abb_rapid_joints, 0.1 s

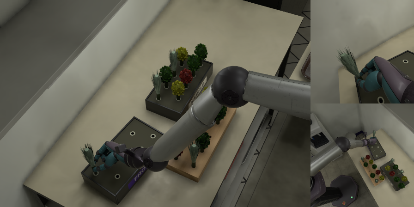R joints -6 91 16 57 24 -33 37, 793 165 102, 59 55 -59, 66 -75 -4, 2, tips 15 33 124, 16 56 126, 6 44 66, -9 41 59, -20 38 54. Torso joints 891. Base. Camera 282 682 1257, 29 -55 -78, -91 -40 -6
MoveAbsJ [-5.5,90.6,15.6,57.2,24.1,-32.9,36.6], vmax, fine, tool0;
g_MoveTo 2.2;
Set_thumb [15.1,32.7,124.1];
Set_index [16.4,56.0,125.7];
Set_middle [6.4,43.7,66.3];
Set_ring [-9.4,40.6,58.9];
Set_little [-20.2,38.1,53.9];
Set_torso [891.4];
Set_base [0.0,0.0,0.0];

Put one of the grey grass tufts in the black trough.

MoveAbsJ [-5.6,91.0,15.6,56.9,24.0,-32.9,36.6], vmax, fine, tool0;
g_MoveTo 0.4;
Set_thumb [16.0,39.7,122.6];
Set_index [17.7,47.3,122.8];
Set_middle [6.3,43.6,67.0];
Set_ring [-9.7,40.0,59.2];
Set_little [-19.5,38.0,54.0];
